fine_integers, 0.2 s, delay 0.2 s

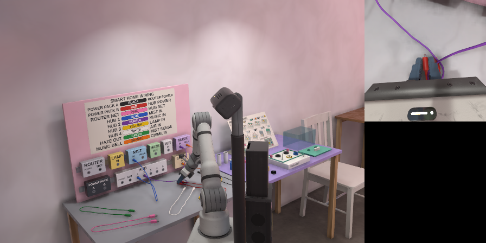R 373 -486 785, 60 -14 -79, -23 -97 -1, 15. Base. Camera -231 1455 1691, 27 -93 -25, -96 -26 -6
37290,-48624,78550,28879,-3375,9928,1507,0,0,0

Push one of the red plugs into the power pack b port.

37144,-48496,77760,28872,-3375,9929,1509,13,-2,1
